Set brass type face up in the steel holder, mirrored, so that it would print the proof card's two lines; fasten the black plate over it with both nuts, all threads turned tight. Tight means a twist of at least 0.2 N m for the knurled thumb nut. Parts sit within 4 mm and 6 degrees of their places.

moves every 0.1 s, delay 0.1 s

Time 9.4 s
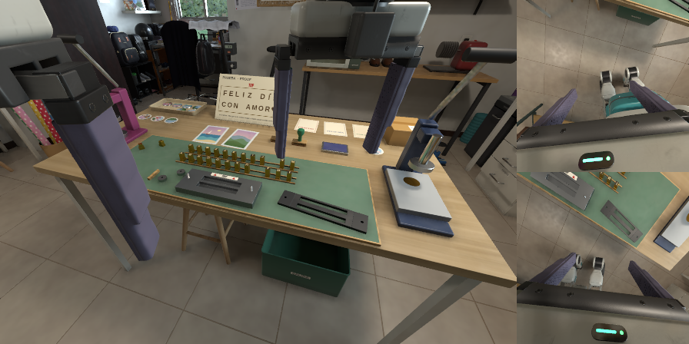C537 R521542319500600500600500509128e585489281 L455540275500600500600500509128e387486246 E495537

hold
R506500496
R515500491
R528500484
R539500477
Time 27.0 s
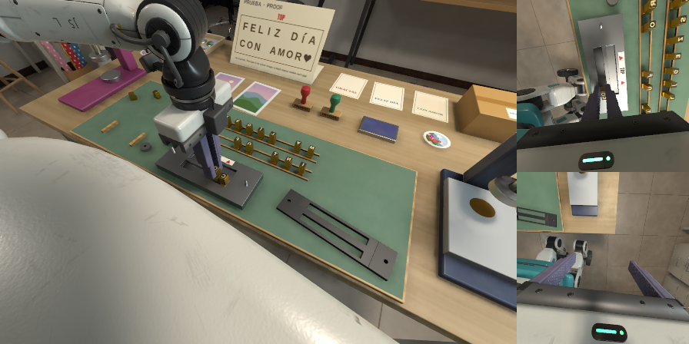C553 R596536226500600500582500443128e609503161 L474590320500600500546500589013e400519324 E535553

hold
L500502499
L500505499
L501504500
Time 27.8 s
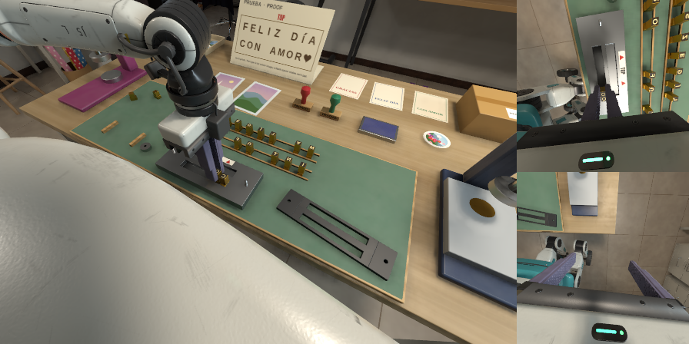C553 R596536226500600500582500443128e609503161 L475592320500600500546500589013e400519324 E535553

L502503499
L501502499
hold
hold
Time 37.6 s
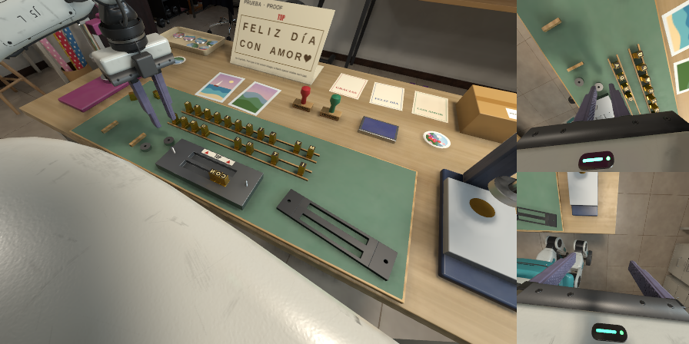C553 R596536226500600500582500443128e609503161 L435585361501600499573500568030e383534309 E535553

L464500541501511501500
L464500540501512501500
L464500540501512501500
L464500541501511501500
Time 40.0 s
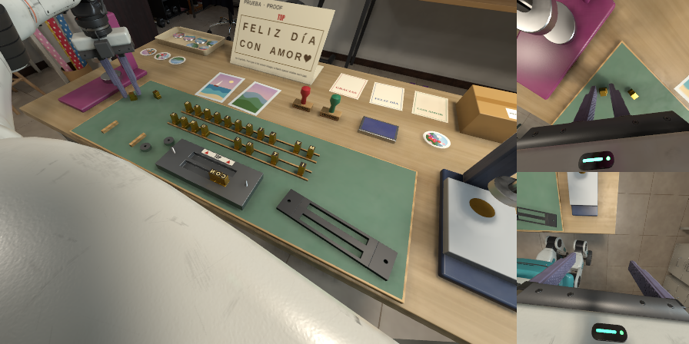C553 R596536226500600500582500443128e609503161 L396597403500600500593500536030e405526329 E535553

hold
hold
hold
hold
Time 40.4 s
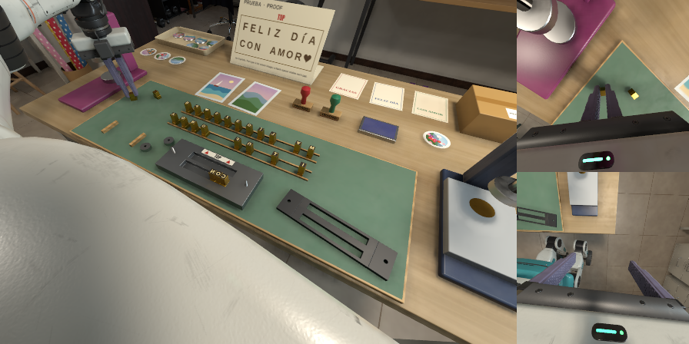C553 R596536226500600500582500443128e609503161 L396597403500600500593500536013e404526328 E535553

hold
L500497500
L500491501
L500484501
L500478500
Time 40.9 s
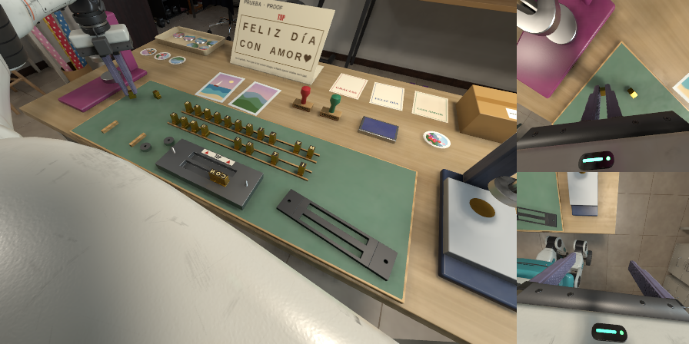C553 R596536226500600500582500443128e609503161 L396594403500600500593499536013e405526329 E535553

L503474495
L512475486500497501500
L520481477500495501500
L527490469499494500500
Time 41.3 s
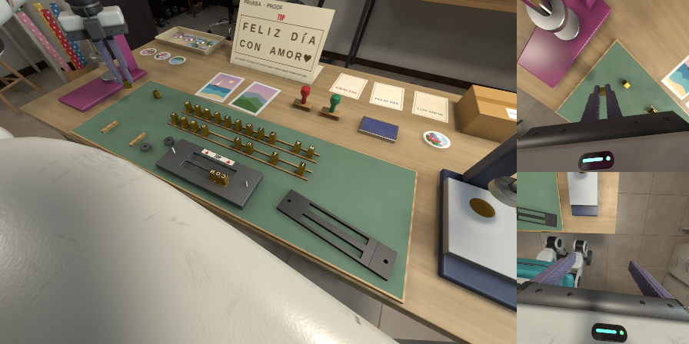C553 R596536226500600500582500443128e609503161 L400584400499600501592500539013e401523325 E535553

L532497463499492499500
L535500460499491499500
L536501459499490499500
L537501459498489498500
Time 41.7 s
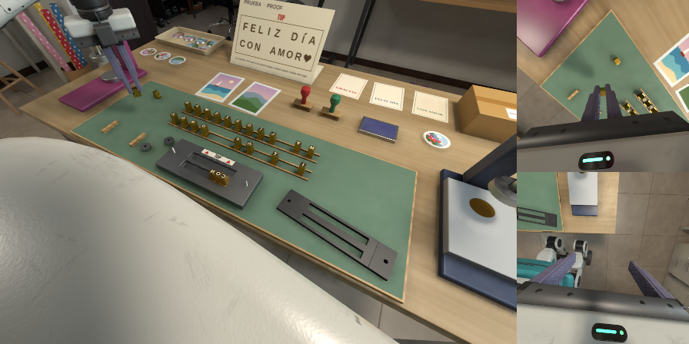C553 R596536226500600500582500443128e609503161 L416582382499600502586500552013e387530313 E535553

L537501458498488498500
L537501458498487499500
L537500458499487499500
L537501458498488499500
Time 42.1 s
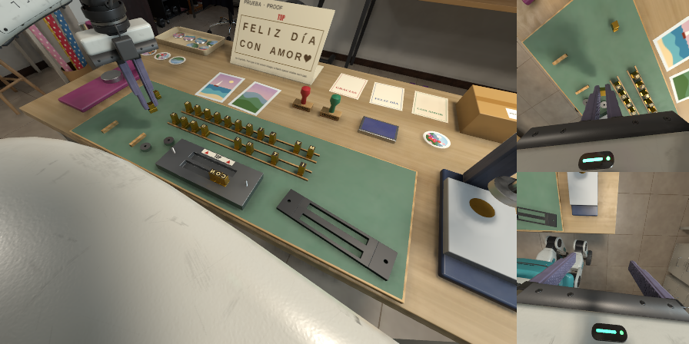C553 R596536226500600500582500443128e609503161 L430582366499600501576500565013e384533310 E535553

L536501458498488499500
L537501458498488499500
L537500458499488499500
L537500458499489499500
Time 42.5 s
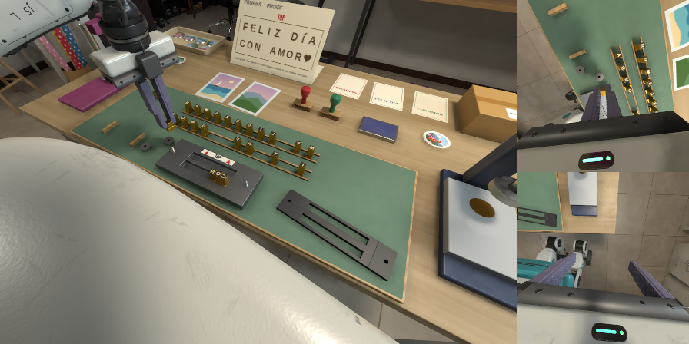C553 R596536226500600500582500443128e609503161 L447582346499600502561499579013e384533310 E535553

L537501459498490499500
L536501459498491499500
L534502461498492499500e517480516
L528506468498494500500
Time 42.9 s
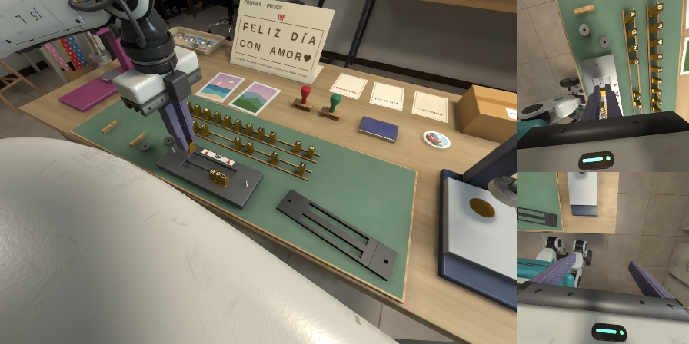C553 R596536226500600500582500443128e609503161 L463583329500600501550499587013e390527316 E535553

L520510478499496500500
L511516488
L504517496
L501514499499500499500
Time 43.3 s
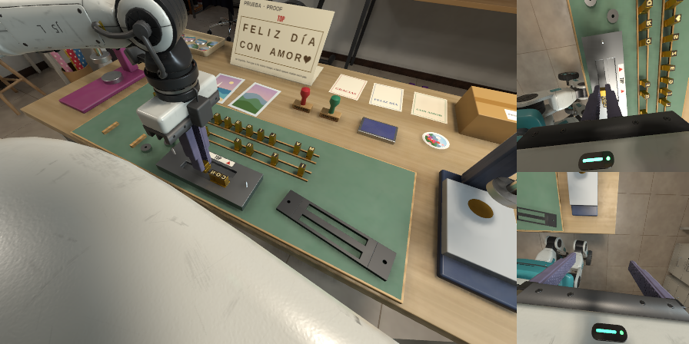C553 R598544226500600500582500443128e611511160 L470596323499600501547500588013e396532320 E535553

L500509500
hold
L500501500
hold
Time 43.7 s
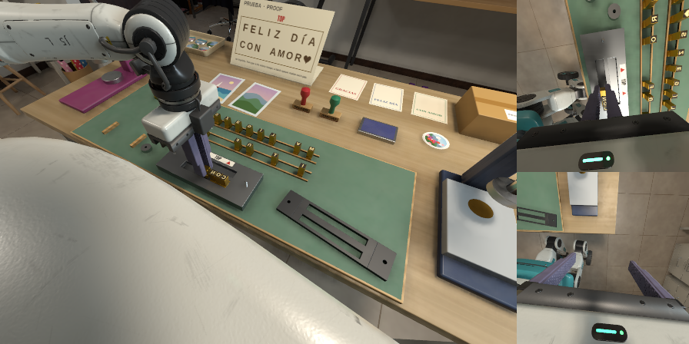C553 R599544226500600500582500443128e611511160 L471599323500600500547500588013e395533319 E535553

hold
L500502499
L501505498
L501504500
L501502502
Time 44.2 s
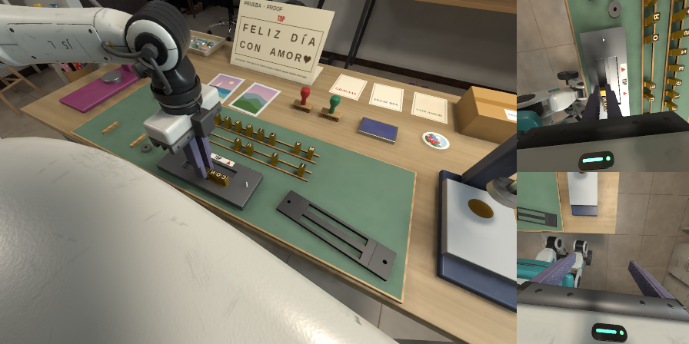C553 R599544226500600500582500443128e611511160 L471600322500600500547500588013e396533320 E535553

L501504502
L501505499
L501504498
L502503498
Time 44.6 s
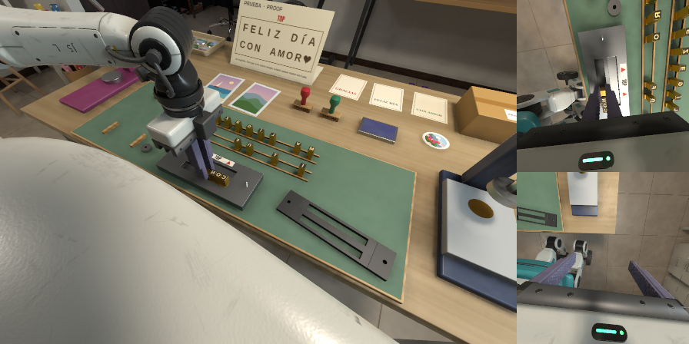C553 R599544226500600500582500443128e611511160 L471602322500600500547500588013e396533320 E535553

L501502499
hold
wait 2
L501500499500500500510
L501500499500500500506
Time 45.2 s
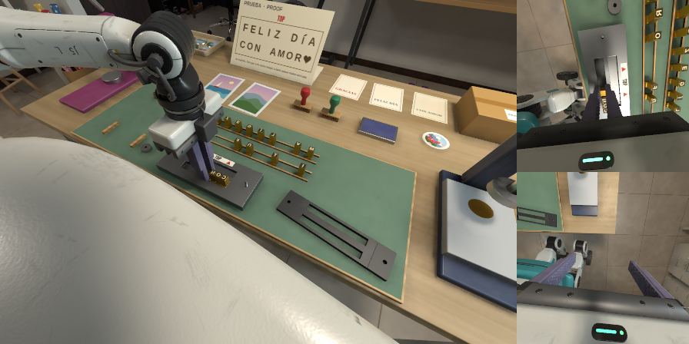C553 R599544226500600500582500443128e611511160 L471603322500600500547500588013e396533320 E535553

hold
hold
hold
L500500500
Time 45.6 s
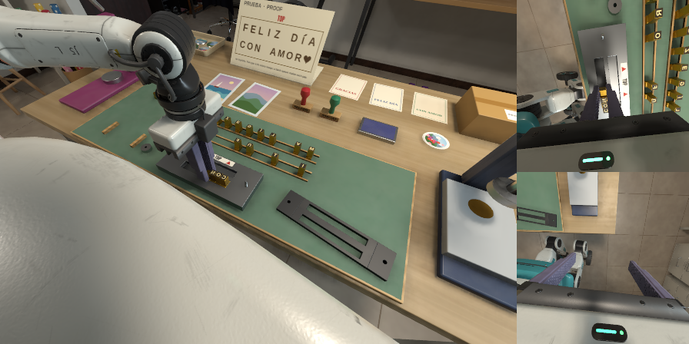C553 R599544226500600500582500443128e611511160 L472603322500600501547500588023e397533320 E535553

L500493500
L500482500
L496477507500500500511
L488482518
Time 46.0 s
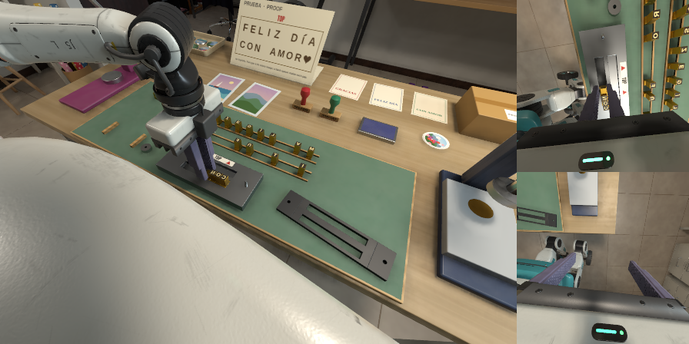C553 R599544226500600500582500443128e611511160 L471597322500600500547500588019e396532320 E535553

L481490529
L477496537
L474500541500500500500
L473501542
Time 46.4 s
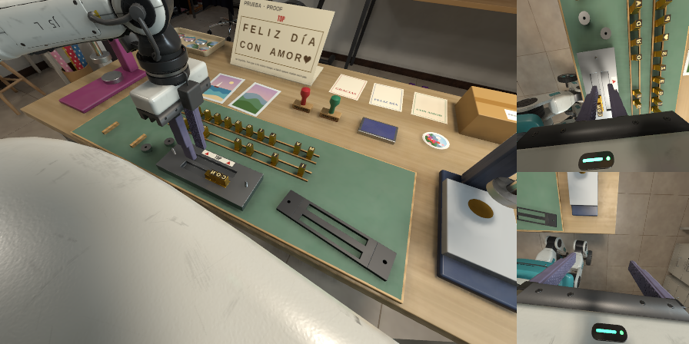C553 R599544226500600500582500443128e611511160 L464593334500600500547500588030e392536316 E535553

L473501542
L474500542
L474500542
L474500542
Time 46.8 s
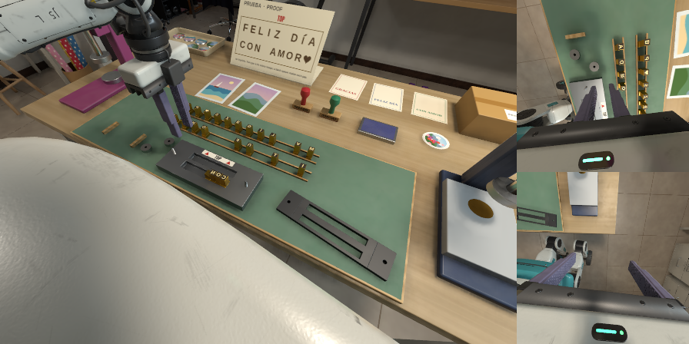C553 R599544226500600500582500443128e611511160 L453594352501600499547500588030e389538313 E535553

L476501539
L480502533
L485505525
L491508516
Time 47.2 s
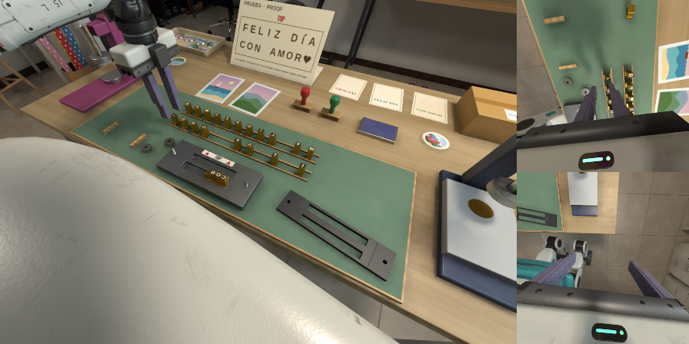C553 R599544226500600500582500443128e611511160 L442594368501600499547501588030e390537315 E535553

L495507509
L498503504
hold
hold
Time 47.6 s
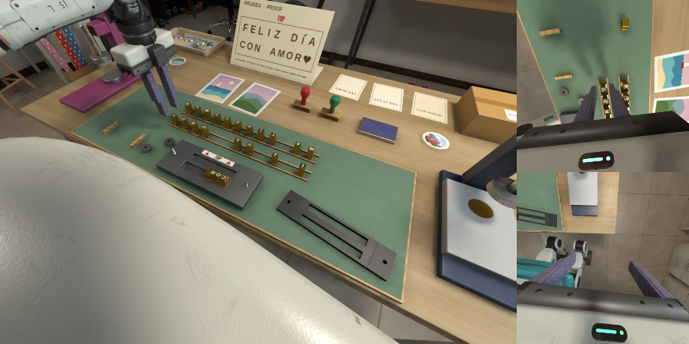C553 R599544226500600500582500443128e611511160 L439597373500600500547500588030e391537315 E535553

L500508500
L500516500
L500518500
L500514500
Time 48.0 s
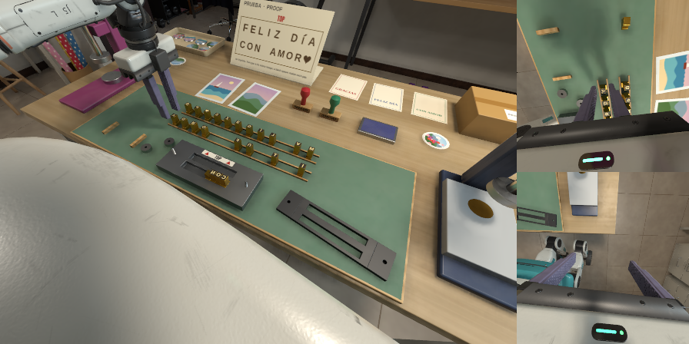C553 R599544226500600500582500443128e611511161 L439601373500600500547500588030e391538315 E535553

L500508500
hold
L500500500
L500500500500500500478
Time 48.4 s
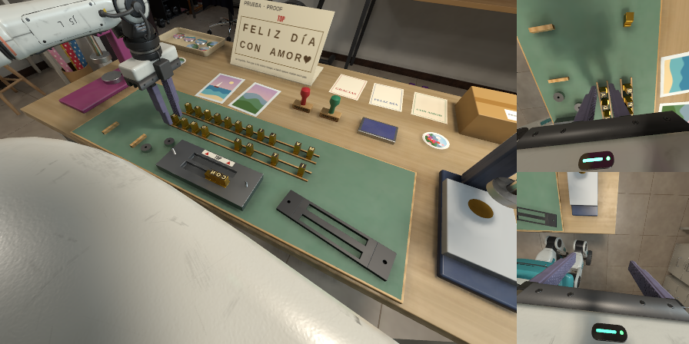C553 R599544226500600500582500443128e611511160 L439604373500600500547500588030e391538315 E535553

hold
hold
hold
hold
hold
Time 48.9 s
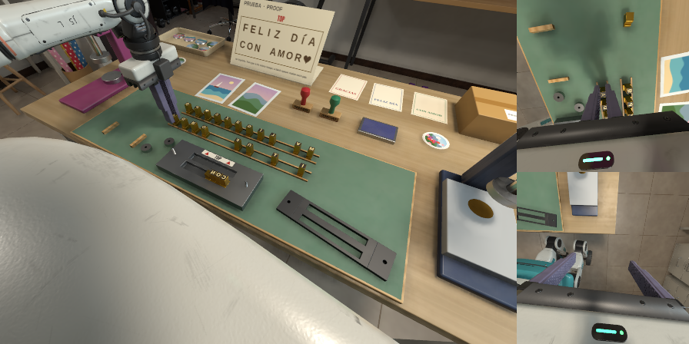C553 R599544226500600500582500443128e611511160 L439604373500600500547500588013e391538315 E535553

L500499500
L500493500500500500495
L500486500
L500479500
L501475498
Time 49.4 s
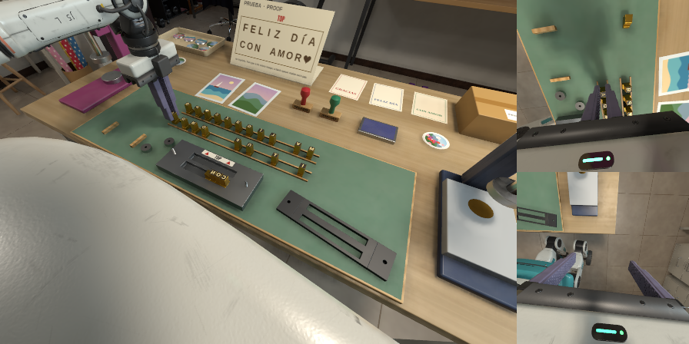C553 R599544226500600500582500443128e611511160 L439601373500600500547500588013e391538315 E535553

L506475489
L513479478
L519487467
L524494460
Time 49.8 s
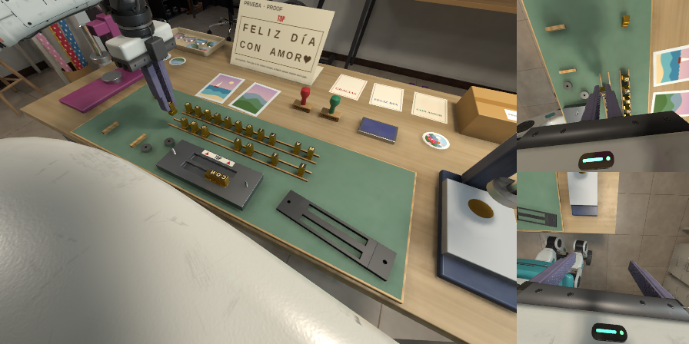C553 R599544226500600500582500443128e611511160 L443590366500600501547499588013e390538314 E535553

L525498456
L526500455
L526501455
L526501455
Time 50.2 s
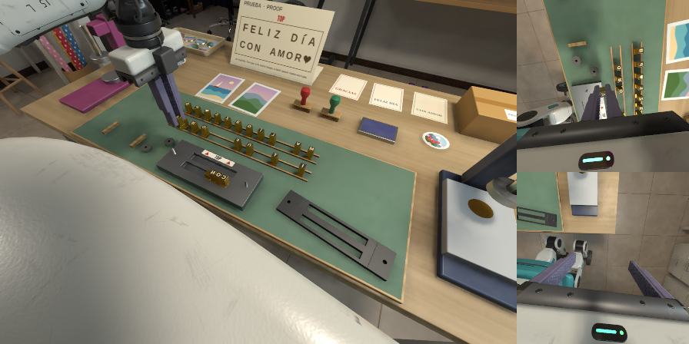C553 R599544226500600500582500443128e611511161 L453589350500600501547499588013e389538313 E535553

L526501456
L524502459
L519505466
L514509475e506495505
